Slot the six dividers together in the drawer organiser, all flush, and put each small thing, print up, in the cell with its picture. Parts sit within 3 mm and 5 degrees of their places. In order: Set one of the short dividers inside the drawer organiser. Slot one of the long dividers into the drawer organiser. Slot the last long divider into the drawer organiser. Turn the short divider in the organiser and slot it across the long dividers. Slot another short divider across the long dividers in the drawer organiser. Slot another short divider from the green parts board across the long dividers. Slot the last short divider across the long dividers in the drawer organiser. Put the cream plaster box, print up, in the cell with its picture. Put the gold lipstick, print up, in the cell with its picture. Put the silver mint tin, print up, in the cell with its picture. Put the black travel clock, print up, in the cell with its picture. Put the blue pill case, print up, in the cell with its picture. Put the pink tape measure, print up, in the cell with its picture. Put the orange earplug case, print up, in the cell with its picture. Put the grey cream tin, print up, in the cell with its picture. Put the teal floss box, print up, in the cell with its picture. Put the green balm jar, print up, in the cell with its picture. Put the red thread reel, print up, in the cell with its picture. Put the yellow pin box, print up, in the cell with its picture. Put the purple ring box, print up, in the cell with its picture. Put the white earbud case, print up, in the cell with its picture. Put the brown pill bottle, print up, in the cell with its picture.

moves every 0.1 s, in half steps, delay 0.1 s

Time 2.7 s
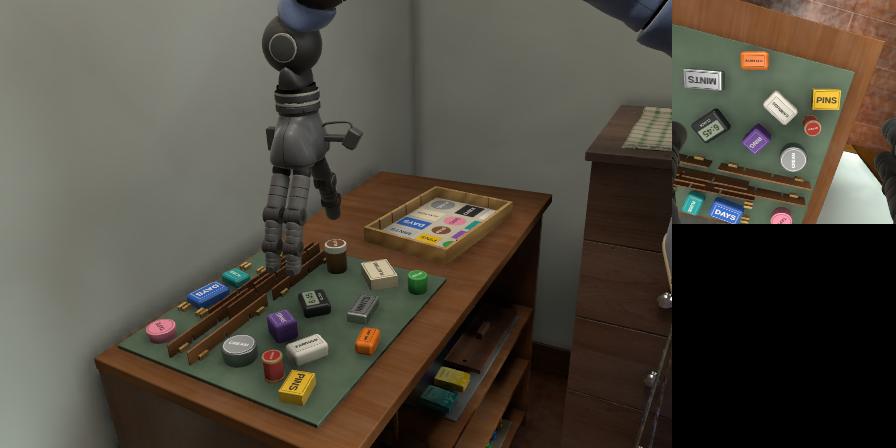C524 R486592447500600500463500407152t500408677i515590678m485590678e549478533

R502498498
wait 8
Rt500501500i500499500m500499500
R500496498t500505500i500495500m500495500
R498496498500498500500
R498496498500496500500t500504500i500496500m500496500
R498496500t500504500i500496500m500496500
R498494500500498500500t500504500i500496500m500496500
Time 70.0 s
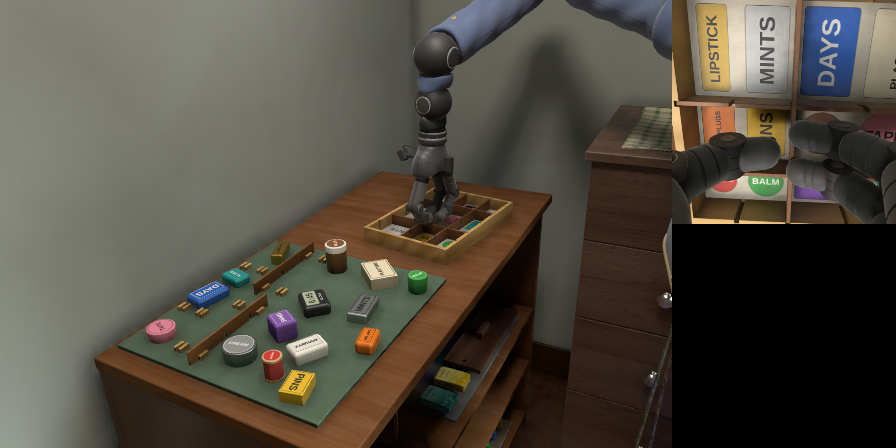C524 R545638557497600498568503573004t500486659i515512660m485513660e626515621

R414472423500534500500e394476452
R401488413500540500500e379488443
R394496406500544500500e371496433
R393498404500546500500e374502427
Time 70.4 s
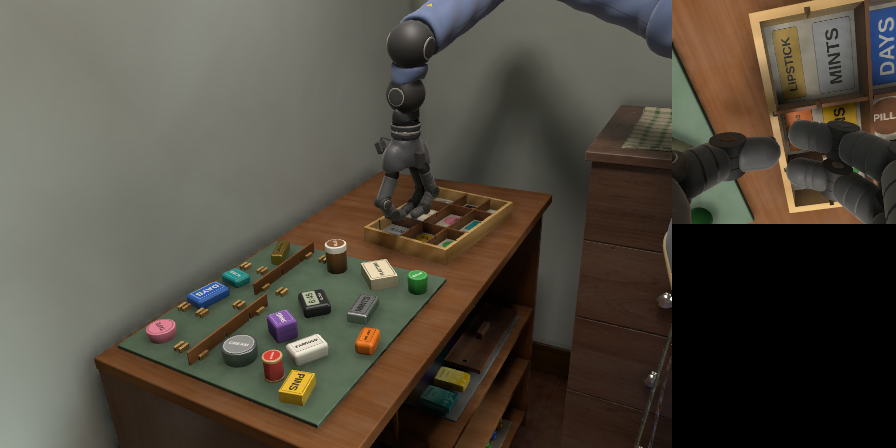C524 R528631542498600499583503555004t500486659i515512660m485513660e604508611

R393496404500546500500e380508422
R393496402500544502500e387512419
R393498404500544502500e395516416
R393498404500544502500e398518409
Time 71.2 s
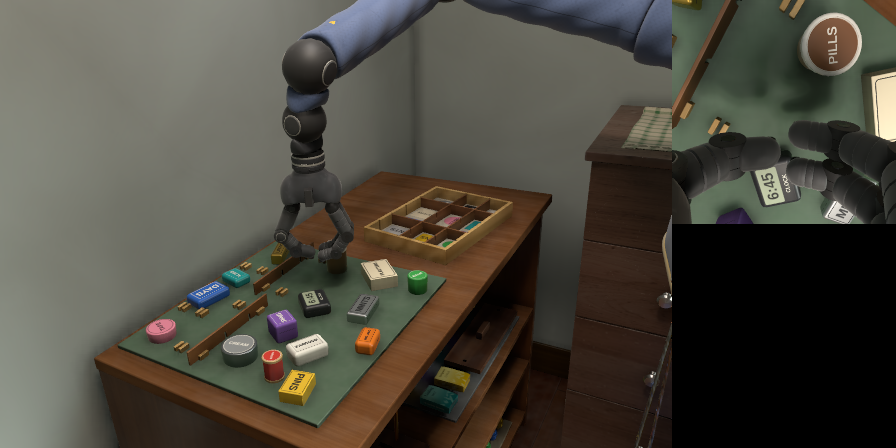C524 R481631502500600500600500492004t500486659i515512660m485513660e556512573

R396498406500544502500e426510379
R403496413500542502500e436496376
R412500424500536502500e446508389
R433514443501528504500
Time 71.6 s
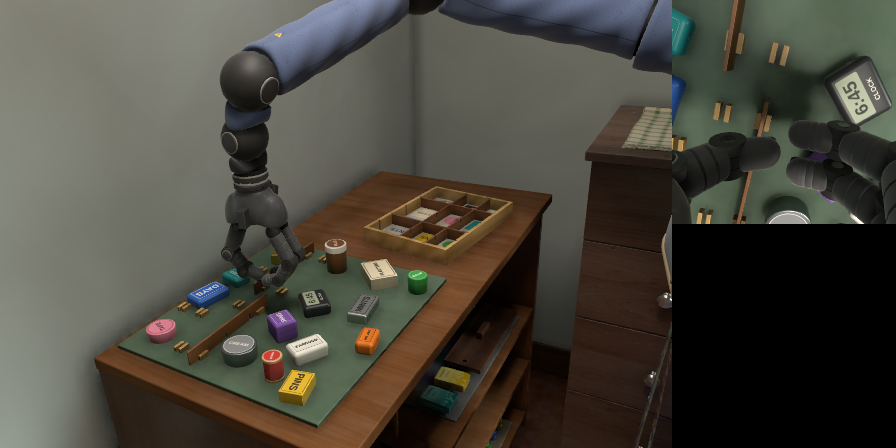C524 R459631483501600500592499460004t500486659i515512660m485513660e540514548

R456524460501518504500
R477522479500510502500
R489512492
R498504498500502502500
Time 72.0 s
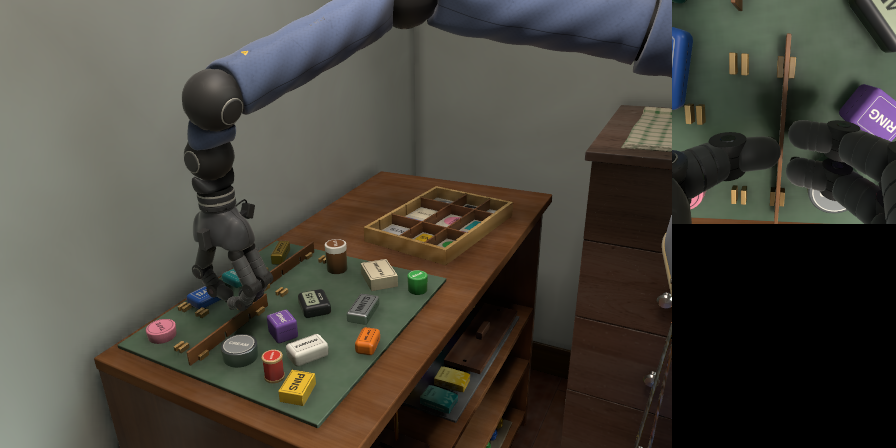C524 R448635473501600500585499447004t500486659i515512660m485513660e533519534

R502500500
hold
hold
hold
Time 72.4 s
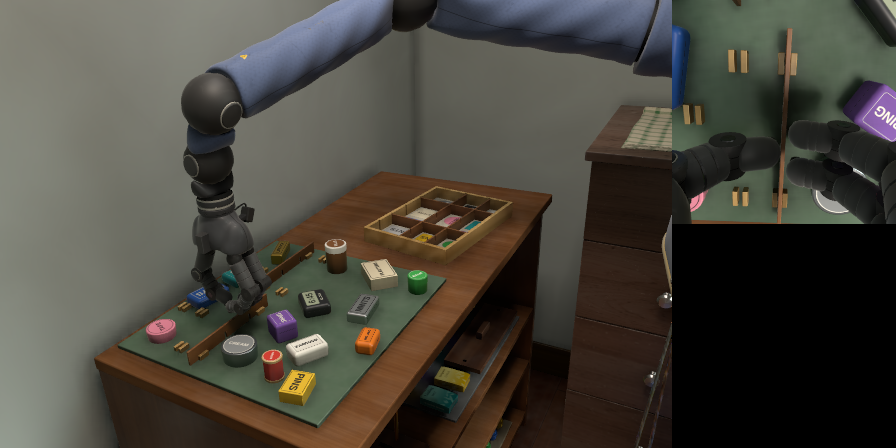C524 R448636473500600500584500446004t500486659i515512660m485513660e533520534

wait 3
R502508500
R502518500
R502524498500498500500
R502524498
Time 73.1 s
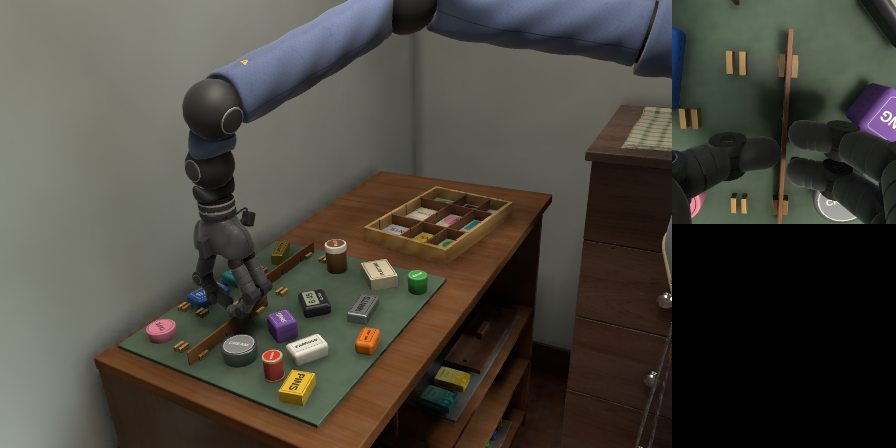C524 R448639474500600500584500446004t500486659i515512660m485513660e533521534

R504520497
R504514497
hold
hold
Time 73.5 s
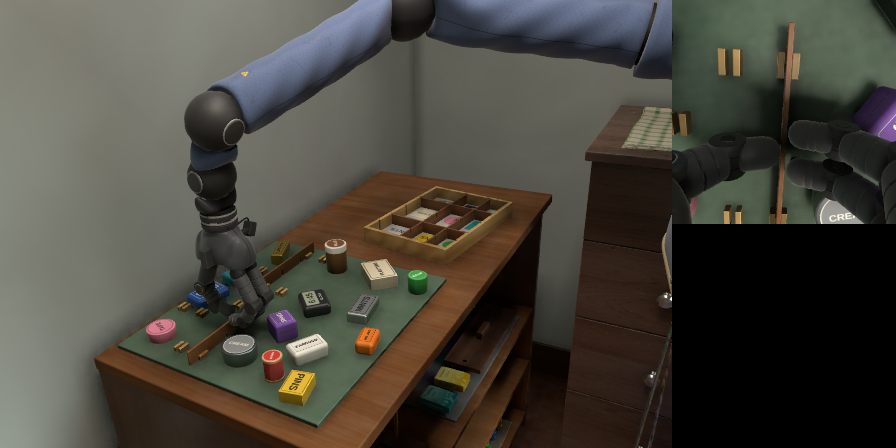C524 R448643473500600500585500447004t500486659i515512660m485513660e533524534

hold
Rt500505500i500495500m500495500
hold
Rt500505500i500495500m500495500
Rt500500499i500499500m500499500
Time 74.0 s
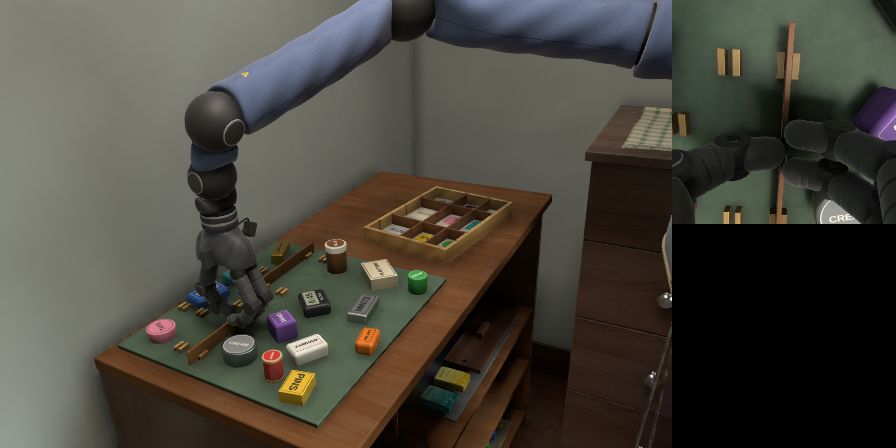C524 R448643473500600500585500447000t500489659i515509660m485509660e533524534

Rt500502497i500498498m500498498
Rt500503497
R500494498t500504498i500497498m500497498
R502484498t500505498i500496498
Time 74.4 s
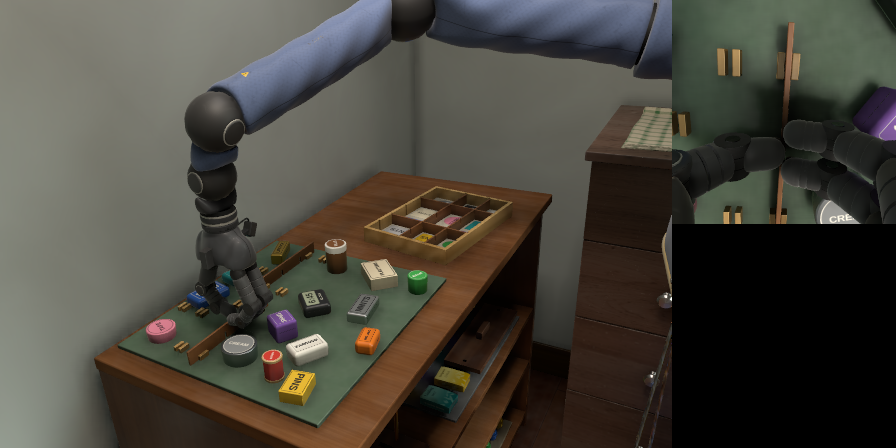C524 R448643473500600500585500447000t500489658i515509660m485509660e533524534

R506462501500502500500
R511436508500504500500i500495498m500496498e511458508
R525422521500512500500t500506497m500495498e523430521
R546426536500520500500e533434544
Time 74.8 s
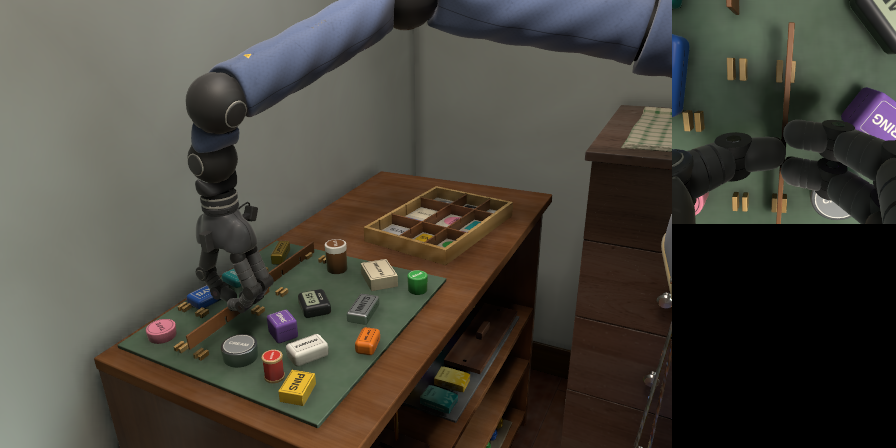C524 R449634475500600500583500445000t500489658i515509660m485509660e534519536

R569450559500530500500t500507496i500494496m500494497e544462579
R590474578500540498500e556462595
R604492592502548498500e566470606
R611496597502550498500t500508495i500492496m500493496e573488615
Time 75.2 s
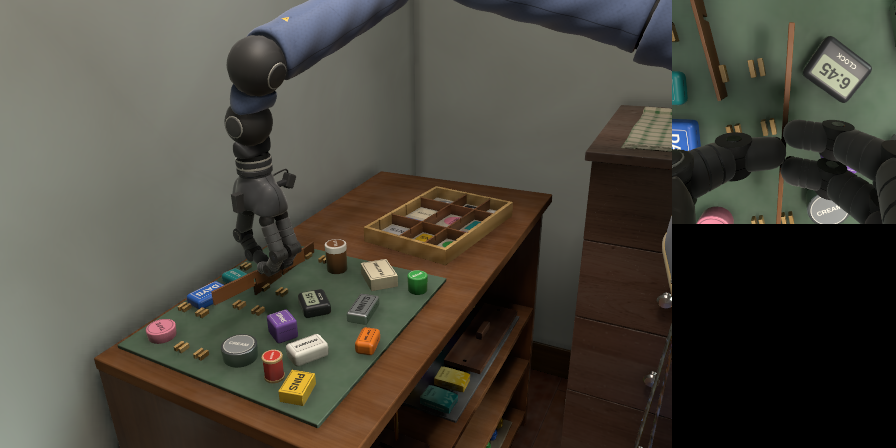C524 R465625489499600500568500426000t500490659i515509660m485509660e544506552

R617500600500552498500e582504624
R617498600499554496500
R617498600501554496500
R615500601501552496500e598514607
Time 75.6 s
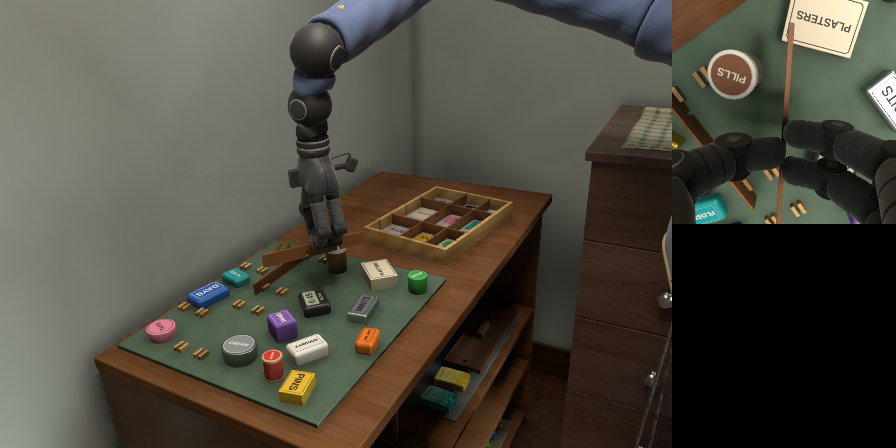C524 R489625510499600500535500406000t500490659i515509661m485509660e562504577

R617500600501552496500e605514602
R615498601499552496500e613518597
R618498602499554496500e622520594
R616498603501554496500e628520587
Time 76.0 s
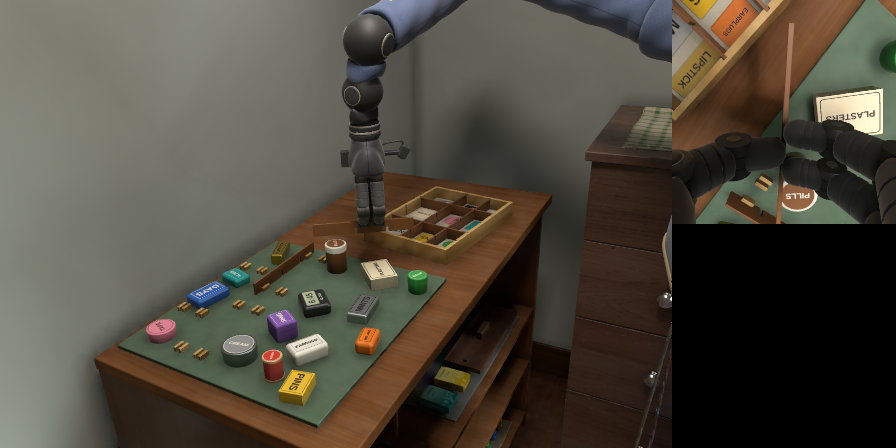C524 R514625532501600500497500400000t500490659i515509661m485509660e586507599

R615500601501552496500e632524578
R617500600501552496500e642528573
R611498595502550498500e642528563
R604500590502548498500e637532551
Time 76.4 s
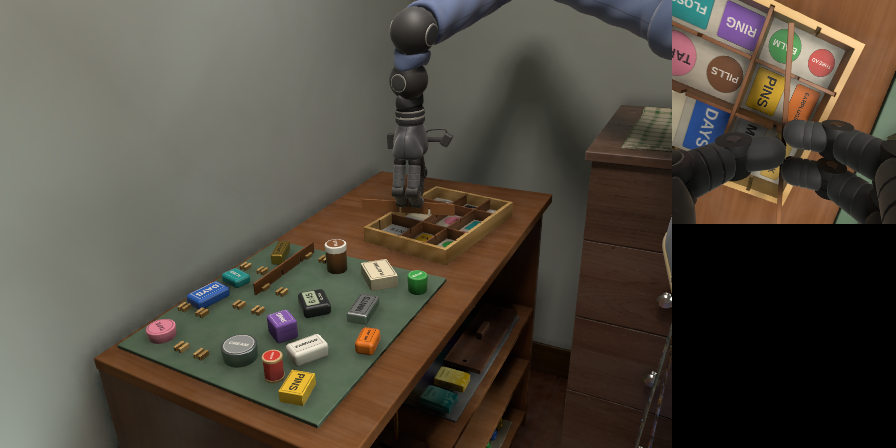C524 R539626553502600499460499408000t500490659i515509661m485509660e615511616

R587512574502540498500e614522536
R564532555499528496500e580510521
R541540535499518496500e546510512
R523534519502510498500
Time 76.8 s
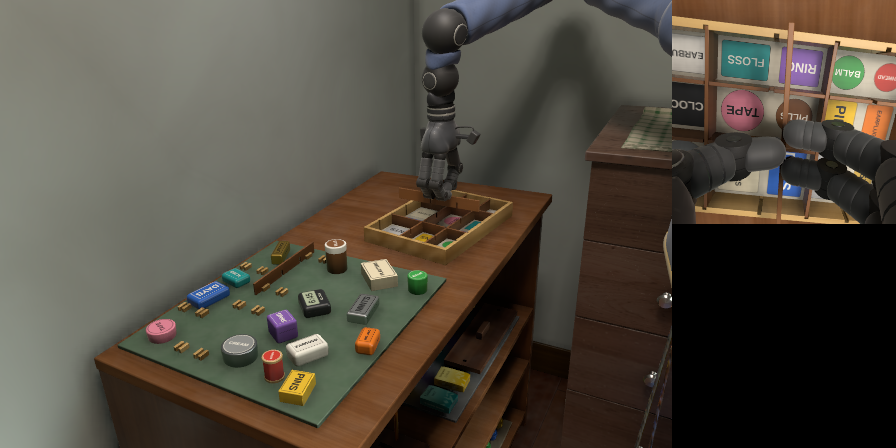C524 R555630567502600497438499422000t500490659i515509661m485509660e639515624

R511522507
hold
hold
hold
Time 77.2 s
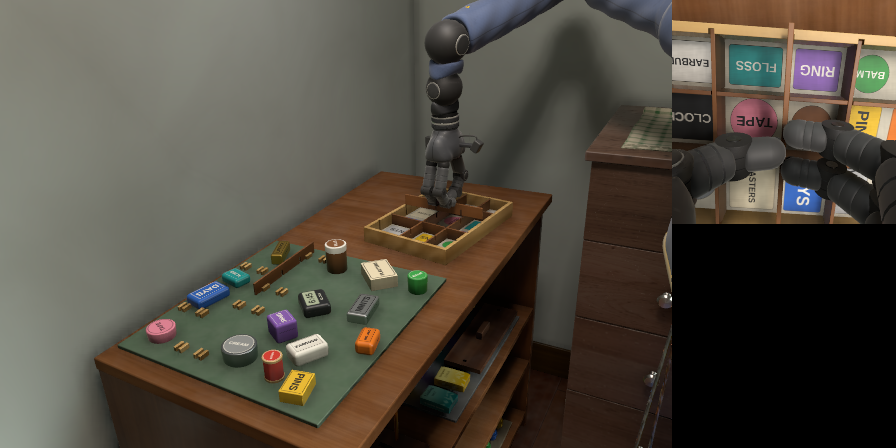C524 R557635569503600498435500424000t500490659i515509661m485509660e642517625

hold
hold
R500496498
R499496496
R499496496
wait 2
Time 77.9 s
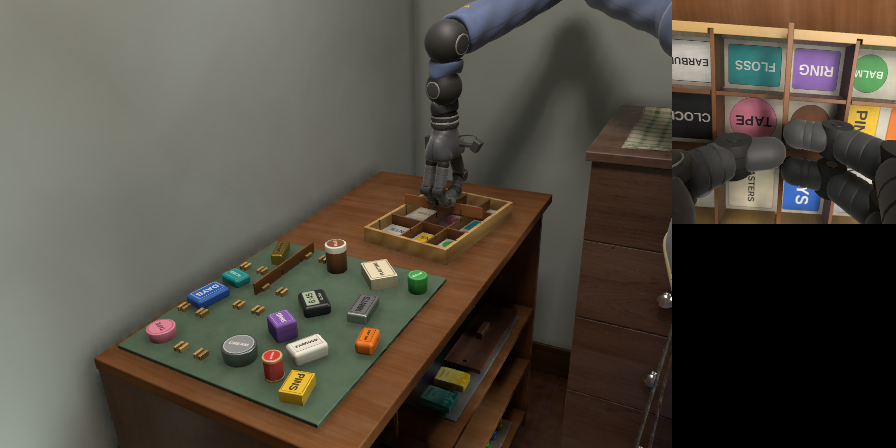C524 R557634569503600498435500424000t500490659i515509661m485509660e642517625

R500498498504500497500
R500500498505500495500
R497502496503500495500
R500502498
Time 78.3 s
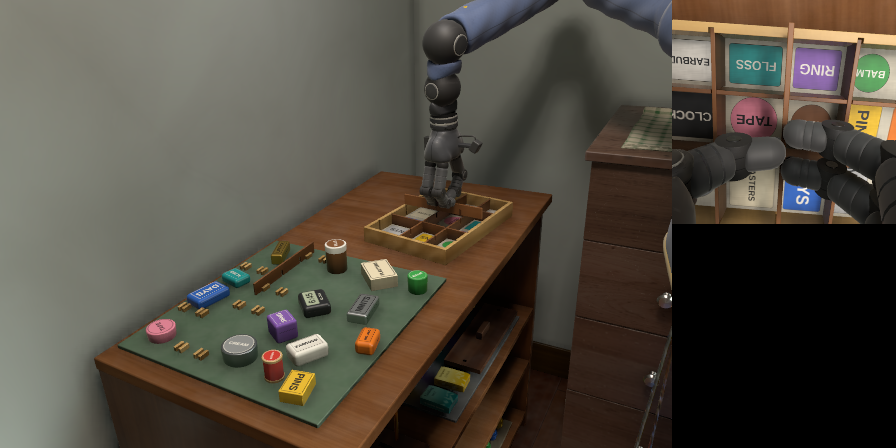C524 R557635569504600500435503424000t500490659i515509661m485509660e639516624

hold
R504498499500502500500
hold
R502498498
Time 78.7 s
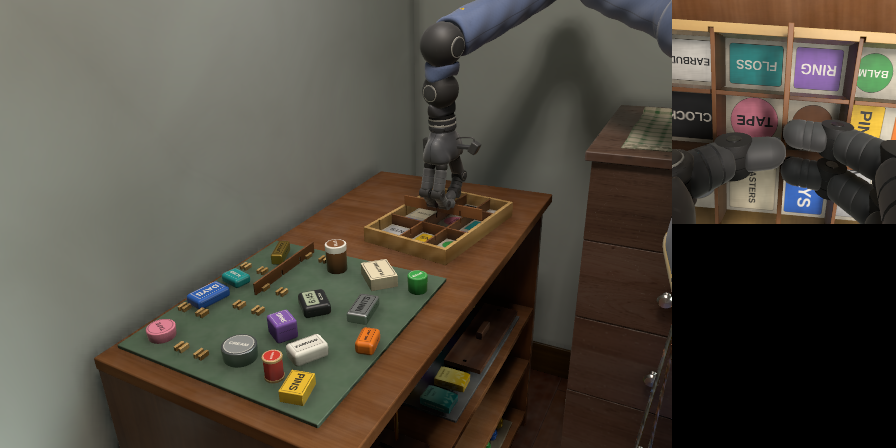C524 R557635569505600500435504424000t500490659i515509661m485509660e638517624

R502498498502502500500
hold
R500500498500500500500
R498502498
